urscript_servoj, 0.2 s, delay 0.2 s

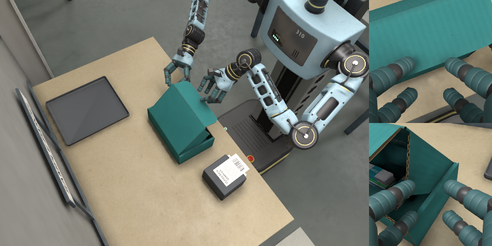R joints 8 70 -34 128 21 -22 137, 504 -179 122, 78 49 -40, 51 -86 -7, 27, tips 19 -22 131, 19 21 131, -19 21 131, -19 -21 131. L joints 60 18 -66 119 37 -97 148, 453 -38 178, 54 -23 -81, -40 -92 -1, 29, tips 19 22 131, 19 -23 132, -19 -22 131, -19 22 131. Torso joints 675. Base. Camera 923 434 1133, -31 -38 -87, -83 56 5
servoj([0.1392, 1.2252, -0.5903, 2.2331, 0.3606, -0.3885, 2.3835]) # right
rq_move(194) # right
set_thumb([0.019, -0.022, 0.131]) # right
set_index([0.019, 0.021, 0.131]) # right
set_middle([-0.019, 0.021, 0.131]) # right
set_ring([-0.019, -0.021, 0.131]) # right
servoj([1.0555, 0.3155, -1.1596, 2.0799, 0.6430, -1.6990, 2.5802]) # left
rq_move(189) # left
set_thumb([0.019, 0.022, 0.131]) # left
set_index([0.019, -0.023, 0.132]) # left
set_middle([-0.019, -0.022, 0.131]) # left
set_ring([-0.019, 0.022, 0.131]) # left
set_torso([0.675])
set_base([0.000, 0.000, 0.0000])

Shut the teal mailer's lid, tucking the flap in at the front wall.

servoj([0.8240, 1.1298, -0.9083, 1.8244, 1.6084, -0.6770, 1.3529]) # right
rq_move(192) # right
set_thumb([0.019, -0.023, 0.131]) # right
set_index([0.019, 0.022, 0.131]) # right
set_middle([-0.019, 0.022, 0.132]) # right
set_ring([-0.019, -0.022, 0.131]) # right
servoj([1.0229, 0.3299, -1.1891, 2.1052, 0.6072, -1.6849, 2.5993]) # left
rq_move(186) # left
set_index([0.019, -0.024, 0.132]) # left
set_base([0.000, 0.000, -0.0004])
